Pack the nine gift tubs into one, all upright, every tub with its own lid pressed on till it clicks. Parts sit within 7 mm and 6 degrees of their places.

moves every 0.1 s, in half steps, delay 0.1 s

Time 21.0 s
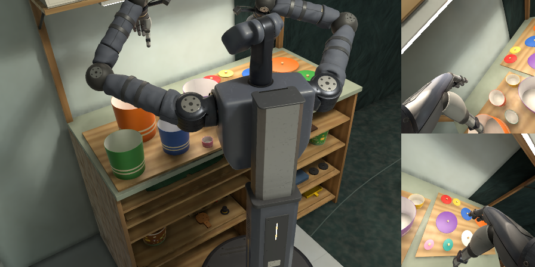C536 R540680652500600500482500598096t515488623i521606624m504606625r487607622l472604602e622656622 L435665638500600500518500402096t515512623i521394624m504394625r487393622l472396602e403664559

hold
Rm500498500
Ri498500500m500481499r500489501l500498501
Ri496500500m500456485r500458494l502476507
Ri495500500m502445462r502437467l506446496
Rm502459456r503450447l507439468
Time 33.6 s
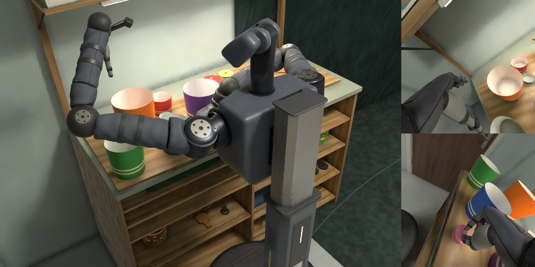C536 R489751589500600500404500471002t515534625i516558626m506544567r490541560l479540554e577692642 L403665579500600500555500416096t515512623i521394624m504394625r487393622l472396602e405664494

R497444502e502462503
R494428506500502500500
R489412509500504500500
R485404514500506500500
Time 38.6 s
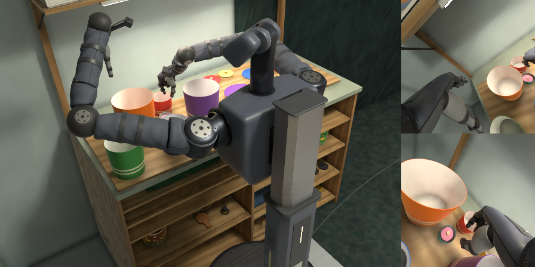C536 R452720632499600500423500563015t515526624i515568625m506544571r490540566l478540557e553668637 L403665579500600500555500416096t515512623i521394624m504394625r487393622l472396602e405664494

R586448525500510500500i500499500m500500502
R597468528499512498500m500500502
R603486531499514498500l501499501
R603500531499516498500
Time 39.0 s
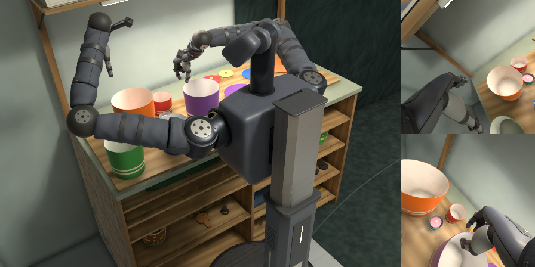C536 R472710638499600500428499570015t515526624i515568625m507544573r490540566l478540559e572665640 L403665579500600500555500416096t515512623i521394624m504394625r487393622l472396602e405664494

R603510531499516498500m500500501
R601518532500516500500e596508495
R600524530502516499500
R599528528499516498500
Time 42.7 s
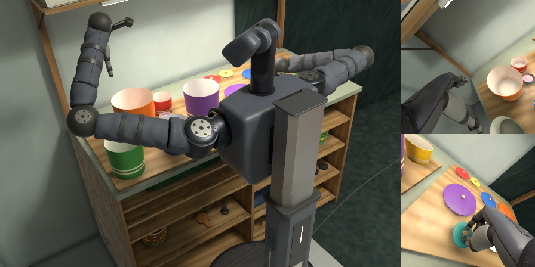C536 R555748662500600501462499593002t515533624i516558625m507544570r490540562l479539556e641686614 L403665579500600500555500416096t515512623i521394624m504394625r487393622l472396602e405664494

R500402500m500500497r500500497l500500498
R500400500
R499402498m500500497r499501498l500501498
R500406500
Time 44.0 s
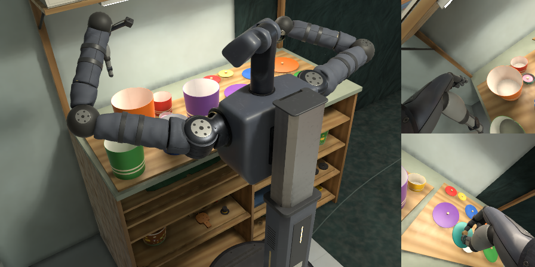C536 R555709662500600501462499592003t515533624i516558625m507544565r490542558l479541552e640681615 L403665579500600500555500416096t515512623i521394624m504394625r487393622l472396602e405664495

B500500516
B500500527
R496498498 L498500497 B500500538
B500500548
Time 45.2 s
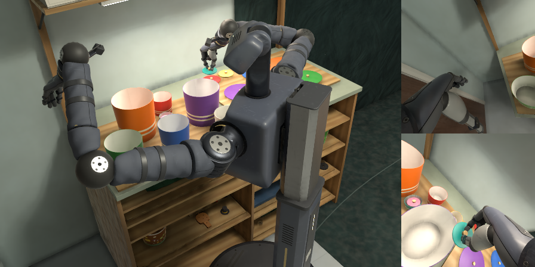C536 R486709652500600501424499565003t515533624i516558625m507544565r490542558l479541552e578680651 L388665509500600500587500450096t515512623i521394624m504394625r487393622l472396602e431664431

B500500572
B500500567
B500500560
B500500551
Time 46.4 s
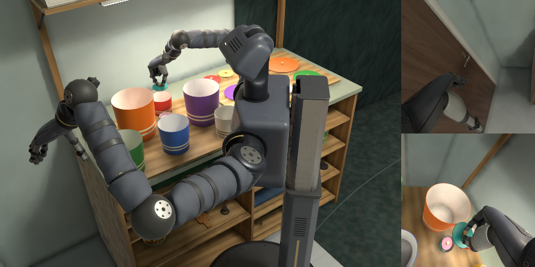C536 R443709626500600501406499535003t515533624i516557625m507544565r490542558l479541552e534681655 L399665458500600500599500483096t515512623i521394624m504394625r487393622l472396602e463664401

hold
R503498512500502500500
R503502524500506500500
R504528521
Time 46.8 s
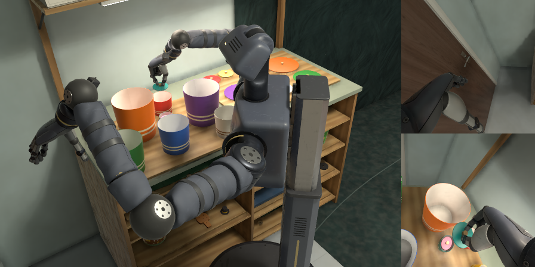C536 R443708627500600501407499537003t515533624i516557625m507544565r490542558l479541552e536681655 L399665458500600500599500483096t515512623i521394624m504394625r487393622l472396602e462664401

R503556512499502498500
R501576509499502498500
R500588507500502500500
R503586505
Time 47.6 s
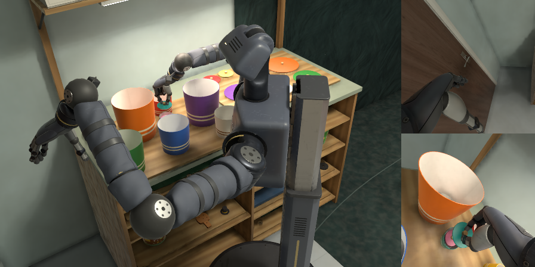C536 R444737631501600500408500539003t515533624i516558625m507544565r490542558l479541552e540686655 L399665458500600500599500483096t515512623i521394624m504394625r487393622l472396602e462664401

hold
hold
Rt501508498i501494499r500501499
R500502500
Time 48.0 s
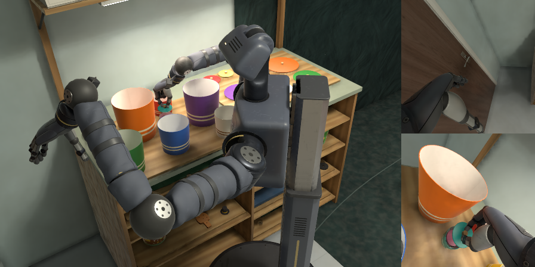C536 R444739631500600500408500539003t515533624i516558625m507544565r490542558l479541552e540686655 L399665458500600500599500483096t515512623i521394624m504394625r487393622l472396602e462664401

R501516495
R504530491
R503532493
R502526496
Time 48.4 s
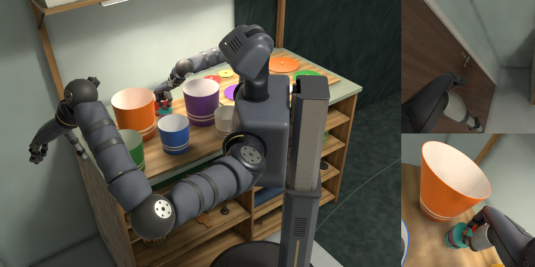C536 R444743630500600500408500539002t515534624i516559626m507544565r490543557l479541552e540686655 L399665458500600500599500483096t515512623i521394624m504394625r487393622l472396602e462664401

R500516500
R500512500
R500510500
R500512500
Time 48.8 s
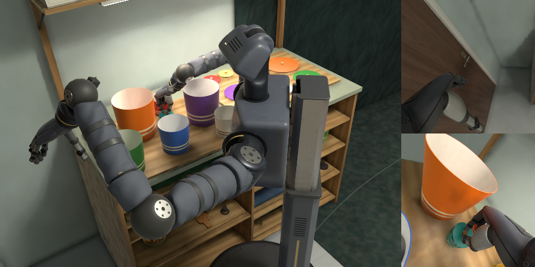C536 R444747630500600500408500539002t515534624i516559626m507544565r490543557l479541552e539687655 L399665458500600500599500483096t515512623i521394624m504394625r487393622l472396602e462664401

R500514500
R502520499
R503526501
R501532502
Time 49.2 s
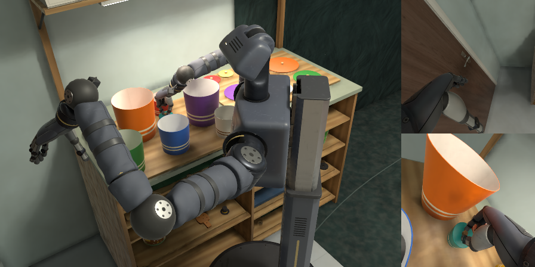C536 R444748630499600501408499539002t515533624i516558626m507544565r490543557l479541552e539687655 L400665457500600500599500483096t515512623i521394624m504394625r487393622l472396602e462664401

Rt500507498i501493497
hold
R500534500
hold
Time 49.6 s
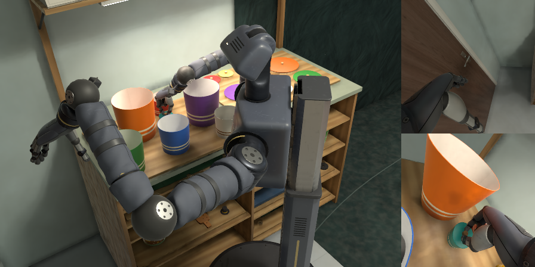C536 R444748630498600501408498539003t515533624i516558625m507544565r490543557l479541552e539687655 L400665457500600500598500483096t515512623i521394624m504394625r487393622l472396602e462664401

R501530502
R501518502
R501506502
R501498502
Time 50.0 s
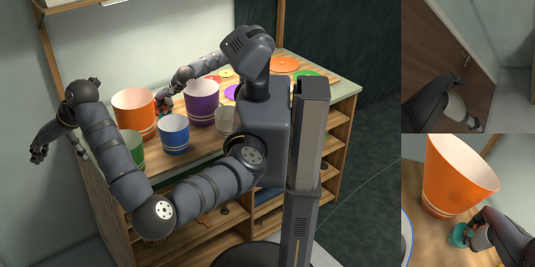C536 R444748629500600500408500539003t514533624i516557625m507544565r490543557l479541552e539687655 L399665458500600500599500483096t515512623i521394624m504394625r487393622l472396602e462664401

R501490502
R503476501
R502460499
R500442500
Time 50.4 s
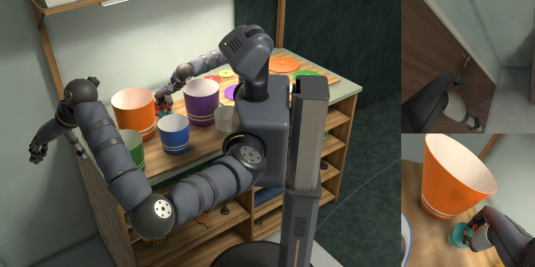C536 R444743630500600500408500539003t514533624i516558625m507544565r490543557l479541552e540686655 L399665458500600500599500483096t515512623i521394624m504394625r487393622l472396602e462664401

R499426503
R504414510500502500500
R506412522500506500500
R513428544500512500500
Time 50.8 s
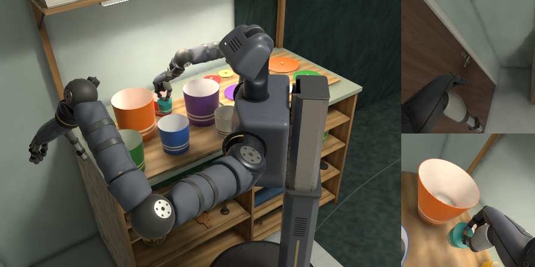C536 R445725632500600500409500541003t514533624i516558625m507544565r490543557l479541552e541685655 L399665458500600500599500483096t515512623i521394624m504394625r487393622l472396602e462664401

R520450563500518500500
R529474578499526498500
R538494585500532500500
R543508582500536500500e540518492 Le498500501
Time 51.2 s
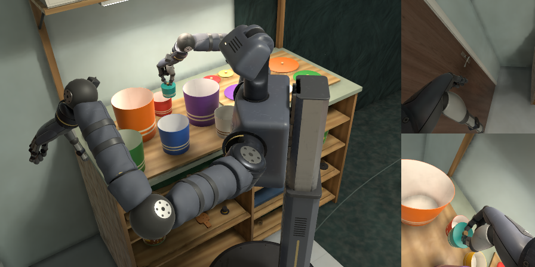C536 R451718648500600500418500557003t514533624i516558625m507544565r490543557l479541552e549686654 L399665458500600500599500483096t515512623i521394624m504394625r487393622l472396602e462664401

R549516576500538500500
R553520571500536500500
R561524568502534499500
R563524560502530499500
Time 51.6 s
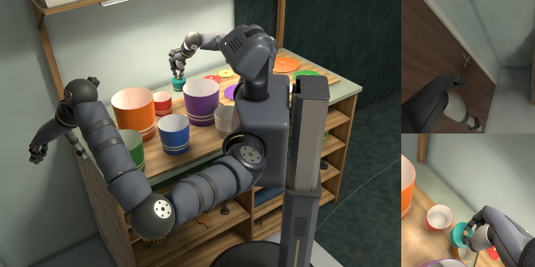C536 R463723665500600500437500577003t514533624i516558625m507544565r490543557l479541552e558690652 L399665458500600500599500483096t515512623i521394624m504394625r487393622l472396602e462664401

R556522550500524500500
R544520537500514500500
R530516522502508499500
R515510509
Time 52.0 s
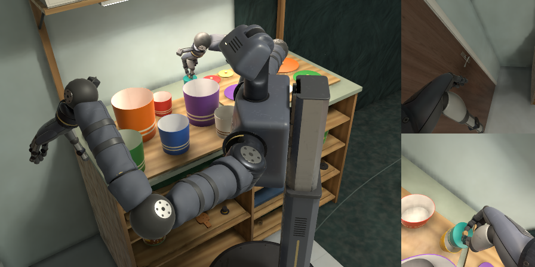C536 R473727673500600500447500585003t514533624i516558625m507544565r490543557l479541552e566691649 L399665458500600500599500483096t515512623i521394624m504394625r487393622l472396602e462664401

hold
hold
hold
hold
R497518499e500506500
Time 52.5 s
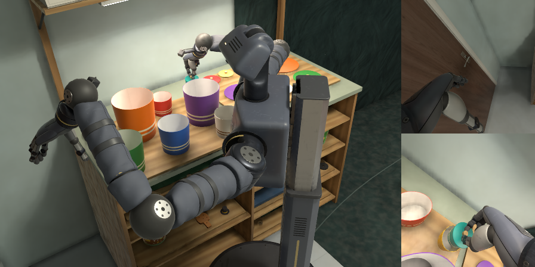C536 R473727673500600500447500585003t514533624i516558625m507544565r490543557l479541552e567691648 L399665458500600500599500483096t515512623i521394624m504394625r487393622l472396602e462664401

R497540499e502504499
R499558498e503500498
R500570500e503500498
R500562500e502500499
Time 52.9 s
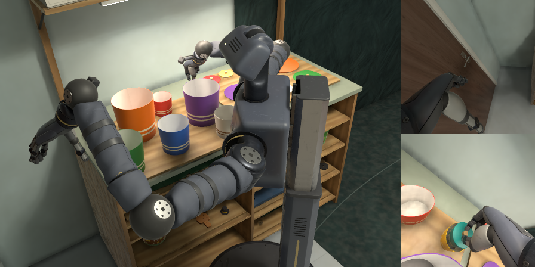C536 R473739673500600500447500585003t514533624i516558625m507544565r490543557l479541552e567692648 L399665458500600500599500483096t515512623i521394624m504394625r487393622l472396602e462664401

R502546499
R501530497
R499516498
hold
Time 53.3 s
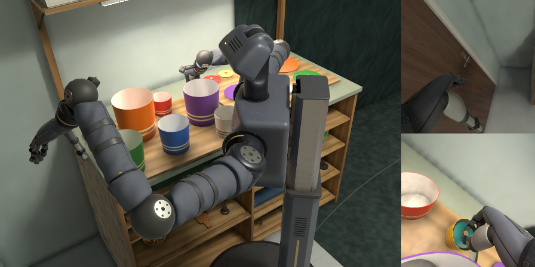C536 R473747673500600500447500585002t514533624i516558625m507544565r490543557l479541552e567691648 L399665458500600500599500483096t515512623i521394624m504394625r487393622l472396602e462664401

hold
hold
R501502502
R500504500
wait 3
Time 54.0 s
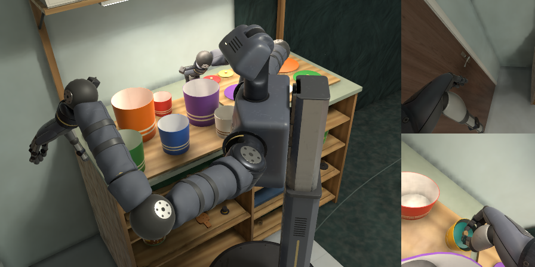C536 R473747673500600500447500585003t514533624i516558625m507544565r490543557l479541552e567691648 L399665458500600500599500483096t515512623i521394624m504394625r487393622l472396602e462664401

R500502500t501504499i501497499
R500500500t500501500i500501500
R500498500t500498500i500502500
R500494500t500497500i499502500
R500486500t500496500i499503500
R504480502t500492500i499508500m500500502r500500502l500500502
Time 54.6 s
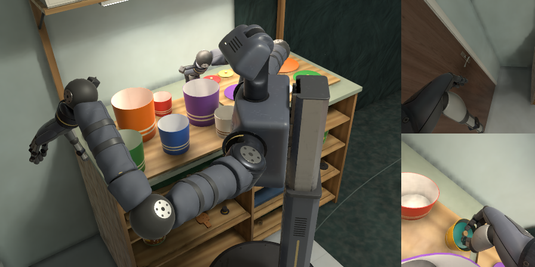C536 R473745673500600500447500585007t514530624i516560625m507544565r490543557l479541552e567691648 L399665458500600500599500483096t515512623i521394624m504394625r487393622l472396602e462664401

R512478516500502500500t501492500i500511500m500501504r500498503
R521478534500504500500m500500504r500497504l501497503
R537476557498508501500m499500504r500498504l501498503e525512487
R551478576500510500500m499499505r500499503l501499503e528512485
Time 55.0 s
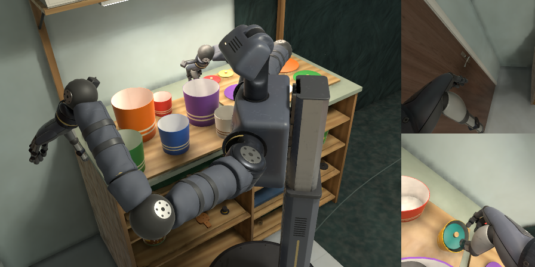C536 R477740680500600500450500587020t515523624i515571625m507544569r490540561l479539556e570693647 L399665458500600500599500483096t515512623i521394624m504394625r487393622l472396602e462664401

R557484585500512500500m500499505r500500502l500500502e520510487
R558492587500514500500r500500502l500500502e515506491
R557502589500516500500r500500502e509504495
R557510589502516499500r500500502l500500502e505502497
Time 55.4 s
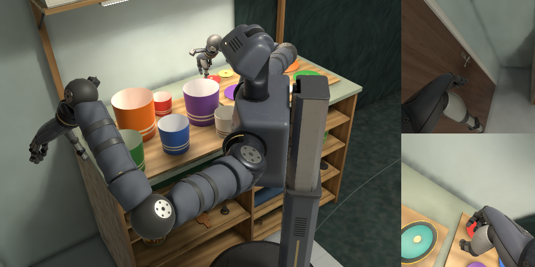C536 R490739700500600499459501591020t515522624i516572625m507543574r490540564l479539558e574694644 L399665458500600500599500483096t515512623i521394624m504394625r487393622l472396602e462664401

R558518587502516499500
R558524587500518500500
R557528585501516502500e490502506
R554530584503514501500e485508507
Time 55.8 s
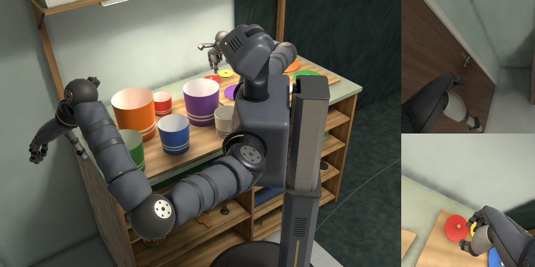C536 R503744719500600499471501596020t515522624i516572625m507543574r490540565l479539560e573694645 L399665458500600500599500483096t515512623i521394624m504394625r487393622l472396602e462664401

R552532581502512499500
R549532576502512499500
R539526560
R528518542503504501500
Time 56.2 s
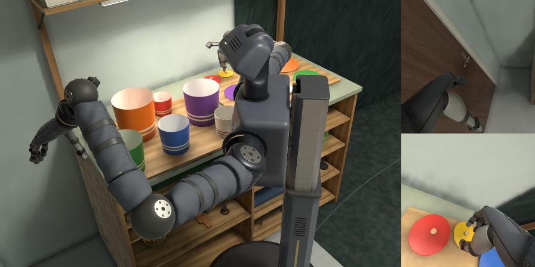C536 R513750735500600499478501598020t515522624i516572625m507543574r490540565l479539560e567693648 L399665458500600500599500483096t515512623i521394624m504394625r487393622l472396602e462664401

R513508520
R503502505
hold
hold
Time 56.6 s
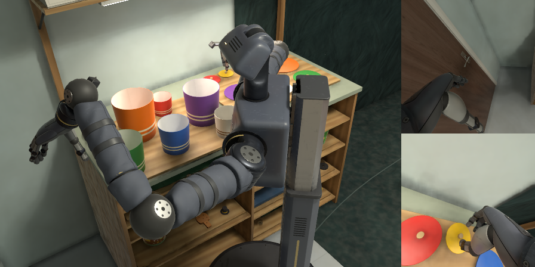C536 R515751738500600500479500598020t515522624i516572625m507543574r490540565l479539560e566693649 L399665458500600500599500483096t515512623i521394624m504394625r487393622l472396602e462664401

hold
hold
R497500499
hold
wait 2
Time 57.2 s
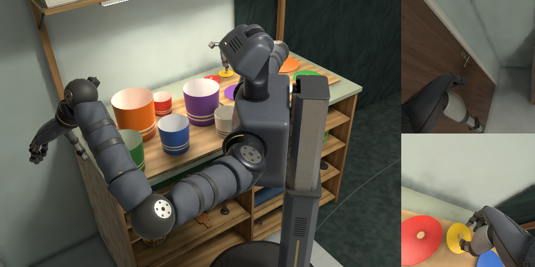C536 R515752738500600500479500598020t515522624i516572625m507543574r490540565l479539560e566693649 L399665458500600500599500483096t515512623i521394624m504394625r487393622l472396602e462664401

R502514499t500504500i499496500
R505528497497500499500e499508498
R503528498t500504500i500495500
R502522499t500504500i500495500
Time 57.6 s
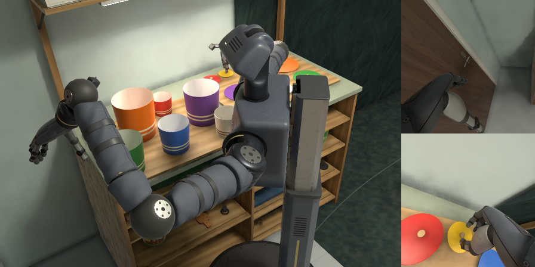C536 R515755737500600499479501598015t515526624i515568625m507543574r490540565l479539560e565694649 L399665458500600500599500483096t515512623i521394624m504394625r487393622l472396602e462664401

Ri500495500
Rt500504500i500495500
Rt500504500i501495500
R500500500i501495500
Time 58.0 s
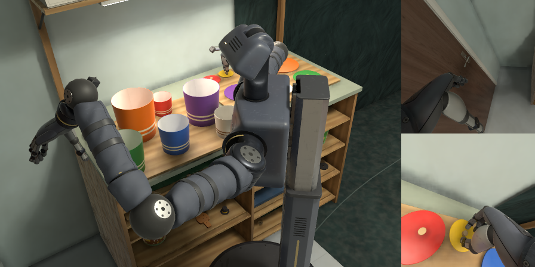C536 R515757737500600499479501598008t515530624i515563626m507543574r490540565l479539560e565694649 L399665458500600500599500483096t515512623i521394624m504394625r487393622l472396602e462664401

Rt500504500i501495500
Rt500504500i500495500
Rt499500500i500498500
Rt500504499i500495498m500500499r500501500l500501499
